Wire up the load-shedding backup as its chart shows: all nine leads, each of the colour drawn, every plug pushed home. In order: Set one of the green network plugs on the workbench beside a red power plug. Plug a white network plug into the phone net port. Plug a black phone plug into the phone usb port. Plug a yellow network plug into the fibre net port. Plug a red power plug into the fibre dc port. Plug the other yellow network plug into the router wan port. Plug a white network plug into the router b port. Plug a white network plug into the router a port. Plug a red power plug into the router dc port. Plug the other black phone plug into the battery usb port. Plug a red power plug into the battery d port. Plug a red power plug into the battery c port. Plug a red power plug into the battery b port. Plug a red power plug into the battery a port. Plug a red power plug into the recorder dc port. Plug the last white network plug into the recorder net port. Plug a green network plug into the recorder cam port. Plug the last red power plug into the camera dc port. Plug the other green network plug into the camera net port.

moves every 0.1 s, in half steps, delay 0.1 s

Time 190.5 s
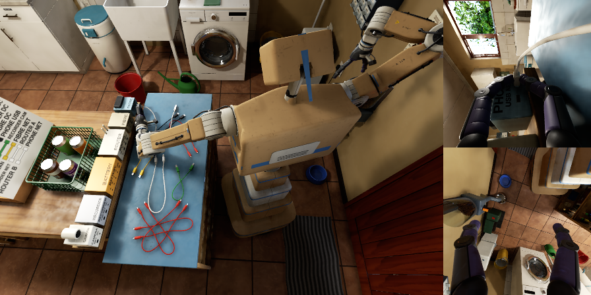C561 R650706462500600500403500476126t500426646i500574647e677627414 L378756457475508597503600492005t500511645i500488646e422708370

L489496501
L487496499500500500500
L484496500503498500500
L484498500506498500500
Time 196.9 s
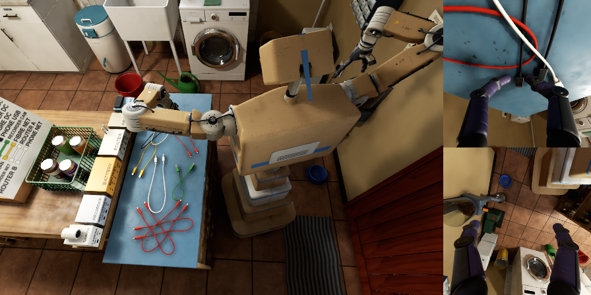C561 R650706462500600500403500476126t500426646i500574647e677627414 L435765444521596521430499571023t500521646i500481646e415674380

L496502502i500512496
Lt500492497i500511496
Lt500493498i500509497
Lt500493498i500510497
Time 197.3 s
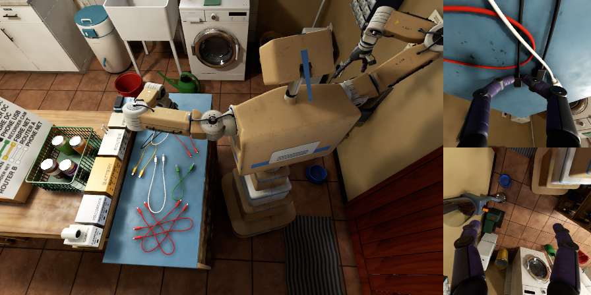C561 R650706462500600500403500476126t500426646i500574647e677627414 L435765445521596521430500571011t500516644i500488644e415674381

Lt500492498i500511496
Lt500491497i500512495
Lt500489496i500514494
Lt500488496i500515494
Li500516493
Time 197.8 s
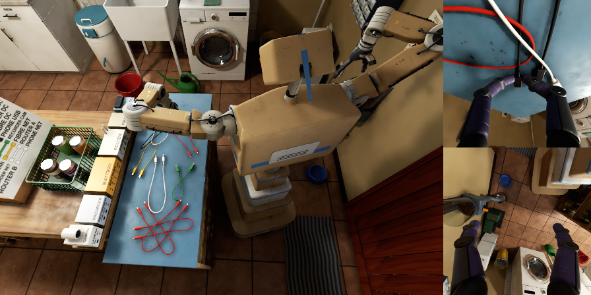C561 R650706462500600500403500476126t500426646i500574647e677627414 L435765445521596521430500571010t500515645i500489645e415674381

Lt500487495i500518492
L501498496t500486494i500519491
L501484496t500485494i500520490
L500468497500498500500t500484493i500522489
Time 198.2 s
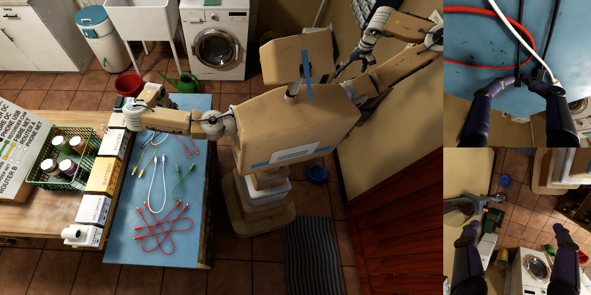C561 R650706462500600500403500476126t500426646i500574647e677627414 L435765445521596521430500571009t500515645i500489645e415674381

L494454500501482498500i500521490
L484450500501462498500t500490496i500514494
L473458500500444500500i500515494
L469472502498432499500t500487495i500518492
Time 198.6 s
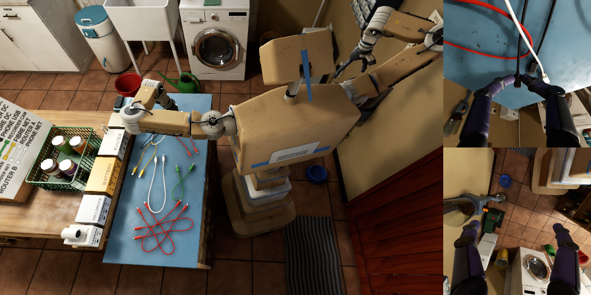C561 R650706462500600500403500476126t500426646i500574647e677627414 L432756445517595525417500556010t500515645i500488645e415673377

L468482504500426500500t500485493i500522489
L466484502500424500500t500482492i500525487
L466482502500424500500t500480490i500528484
L468480504502424501500t500479489i500531482
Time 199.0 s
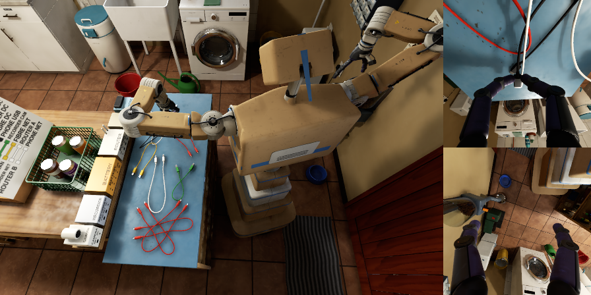C561 R650706462500600500403500476126t500426646i500574647e677627414 L424752446502595530400501505009t500514645i500489645e415673373

L468480504502424501500t500478489e503486521
L468482504502422501500e505480534
L463484505502424501500e505484537
L462486507502424501500e509482545
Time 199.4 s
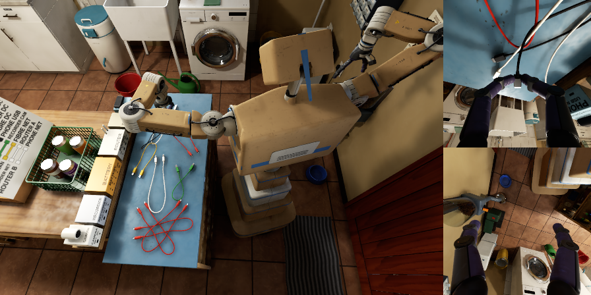C561 R650706462500600500403500476126t500426646i500574647e677627414 L416749447485595527413500451008t500514645i500489645e415670377

L454492507500422500500
L447500509502422501500t500481491i500529484
L438510510500424503500t500478489i500531481
L427518510499426504500
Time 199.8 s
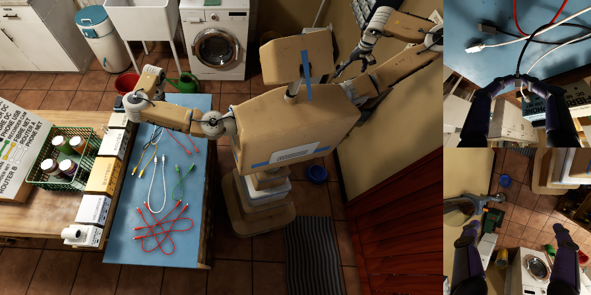C561 R650706462500600500403500476126t500426646i500574647e677627414 L405748449472595515454501411009t500514645i500489645e417668387

L423522509500440503500
L422522506500458503500
L436518503500478503500
L453512502500492503500
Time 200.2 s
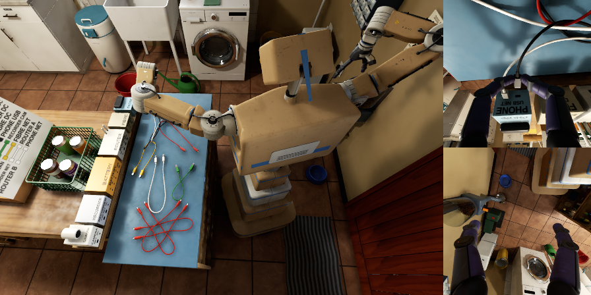C561 R650706462500600500403500476126t500426646i500574647e677627414 L389753451468595502492499400008t500514645i500489645e421670399

L474506499
Lt500480491i500529484
Lt500486494i500521490
Lt500491497i500514494
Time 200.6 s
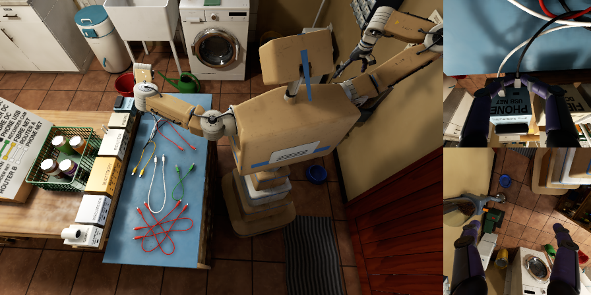C561 R650706462500600500403500476126t500426646i500574647e677627414 L384755451467594502493499400009t500514645i500489645e422671402

hold
hold
hold
hold
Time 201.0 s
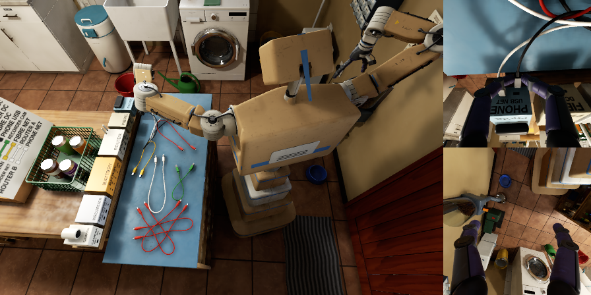C561 R650706462500600500403500476126t500426646i500574647e677627414 L384755451467594502493499400010t500515646i500489645e422671402

L501496498500502500500
L498492499502508501500
L494490498503512503500
L493492496
L490494499500504500500
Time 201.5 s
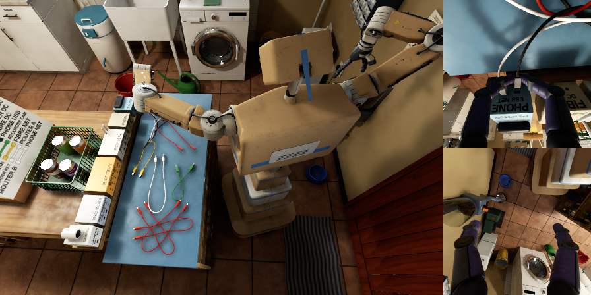C561 R650706462500600500403500476126t500426646i500574647e677627414 L383754451466594504488500401010t500515646i500489645e421671400

L489496501500502500500
L492496501
L493496499
L493496499
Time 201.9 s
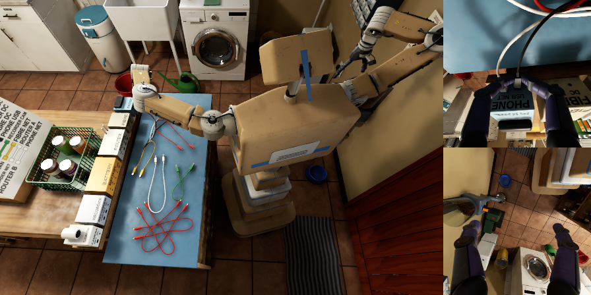C561 R650706462500600500403500476126t500426646i500574647e677627414 L381754451466594505486500401010t500515646i500489645e421671400

L494498500
L496498499
L496498499500498500500
L496496499
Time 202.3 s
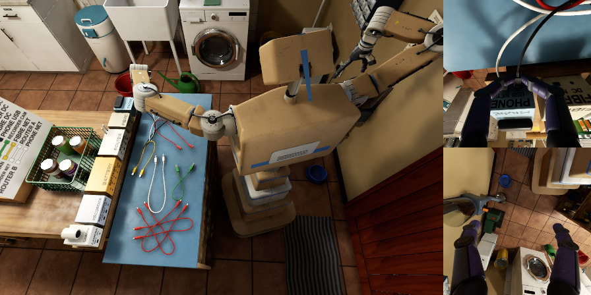C561 R650706462500600500403500476126t500426646i500574647e677627414 L379754452466594505486500401010t500515646i500489645e422671401

L496496499497498500500
L494498500496498502500t500487494i500517492
L493498499502498501500t500485493i500520490
L494498498510498501500t500482492i500524488
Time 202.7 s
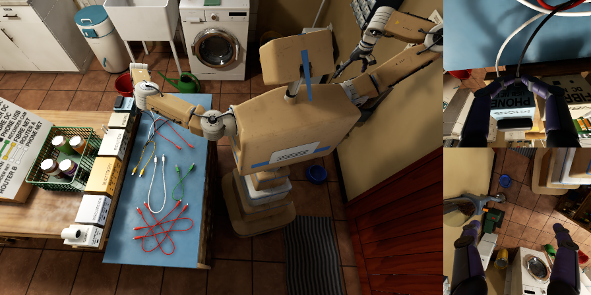C561 R650706462500600500403500476126t500426646i500574647e677627414 L379754452466594503488498401010t500515646i500489645e423672404

L491498498t500481491i500527486
L491498498500498500500t500479489i500530483
L501498498500500500500t500477488i500531482
L503498497503500500500
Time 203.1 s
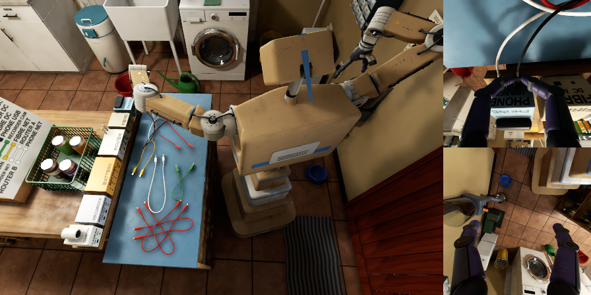C561 R650706462500600500403500476126t500426646i500574647e677627414 L378754452467594505489502401009t500514645i500489645e422672402

hold
hold
hold
hold
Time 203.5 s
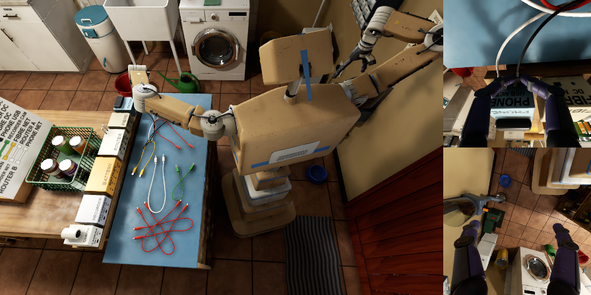C561 R650706462500600500403500476126t500426646i500574647e677627414 L378754452467594507489503401008t500514645i500489645e421672400

L500496497503500500500t500485493i500521489
L500496494t500496499i500505498
Lt500502500i500499500
Lt500503500i500498500
